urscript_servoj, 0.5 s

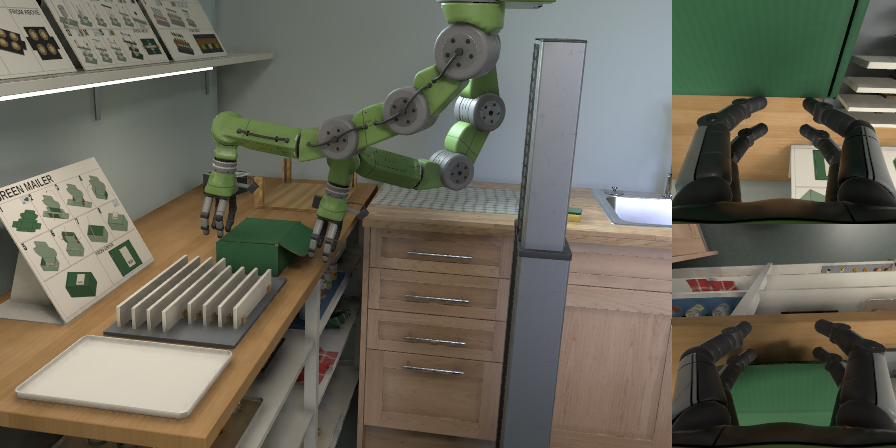R joints -34 -14 29 91 133 118 83, 415 -6 922, 21 0 -98, 0 100 0, 70, tips 19 -43 146, 18 42 147, -18 44 147, -18 -43 146. L joints -14 42 12 41 145 105 71, 674 59 977, 14 0 -99, 0 100 -1, 39, tips 18 28 146, 18 -27 147, -18 -28 147, -18 28 146. Torso joints 847. Base. Camera 47 1719 1477, 18 -95 -27, -98 -20 2
servoj([-0.5974, -0.2419, 0.5013, 1.5944, 2.3247, 2.0661, 1.4490]) # right
rq_move(114) # right
set_thumb([0.019, -0.043, 0.146]) # right
set_index([0.018, 0.042, 0.147]) # right
set_middle([-0.018, 0.044, 0.147]) # right
set_ring([-0.018, -0.043, 0.146]) # right
servoj([-0.2411, 0.7295, 0.2027, 0.7231, 2.5325, 1.8398, 1.2351]) # left
rq_move(176) # left
set_thumb([0.018, 0.028, 0.146]) # left
set_index([0.018, -0.027, 0.147]) # left
set_middle([-0.018, -0.028, 0.147]) # left
set_ring([-0.018, 0.028, 0.146]) # left
set_torso([0.847])
set_base([0.000, 0.000, 0.0000])

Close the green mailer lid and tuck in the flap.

servoj([-0.5629, -0.1935, 0.5484, 1.5553, 2.2818, 2.1482, 1.3617]) # right
rq_move(113) # right
set_index([0.018, 0.043, 0.147]) # right
set_middle([-0.018, 0.043, 0.147]) # right
servoj([-0.2430, 0.7273, 0.1949, 0.7210, 2.5313, 1.8245, 1.2436]) # left
rq_move(169) # left
set_thumb([0.018, 0.028, 0.147]) # left
set_index([0.018, -0.031, 0.148]) # left
